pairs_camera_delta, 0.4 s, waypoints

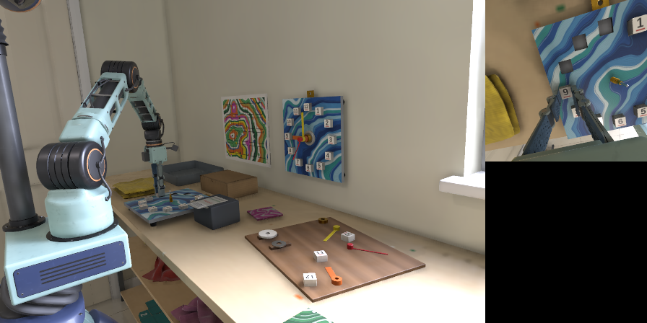R -339 117 1391, 7 98 19, 58 11 -81, 24. Base. Camera 404, -7 -98 -18

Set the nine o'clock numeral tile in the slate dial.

position x=+1 y=+1 z=-1 rotation rx=+0.0 ry=+0.0 rz=+0.1 grip=+12 | base forward=+0 left=+0 turn_left=+0.0
